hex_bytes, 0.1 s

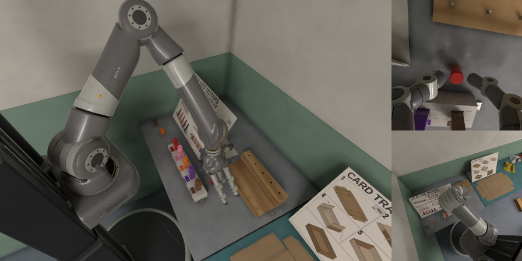R 50 787 479, 3 100 -5, 52 -6 -85, 33, tips 0 -30 176, 30 121 160, 0 27 178, -30 125 157. Base. Camera 831, -2 72 70, 100 3 0

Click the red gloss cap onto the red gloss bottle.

7FF7FD81D80180B7F2D4580080D8068008008008008008008008017F3800800800
